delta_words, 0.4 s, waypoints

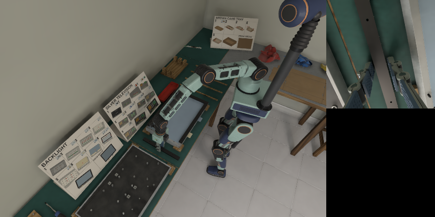R -12 1210 697, 0 100 0, 54 0 84, 31. Base. Camera 1226, 0 76 65, 100 0 0

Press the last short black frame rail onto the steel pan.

R down 4 near 1 tipaway 0 B500500500
